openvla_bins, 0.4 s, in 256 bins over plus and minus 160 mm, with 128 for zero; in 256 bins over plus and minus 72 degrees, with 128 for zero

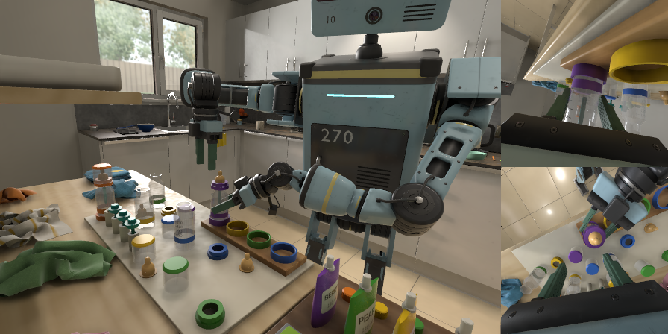R -127 -12 749, -4 97 24, 56 22 -80, 67. L -91 114 772, -86 42 29, -21 23 -95, 50. Base. Camera 380, 3 -97 -25

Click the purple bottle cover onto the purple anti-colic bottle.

94 179 147 128 123 127 163 128 128 128 128 128 128 93 128 128 128
